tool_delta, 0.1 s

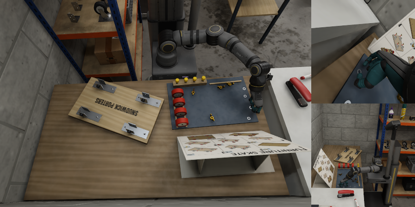R 456 873 394, -1 100 0, 8 0 -100, 15, tips 14 20 91, 14 59 92, 5 37 63. Base. Camera 890, -5 90 44, 100 5 0

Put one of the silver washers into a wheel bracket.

R500500514499500500501t500499500i500499500m500500500 B500500500
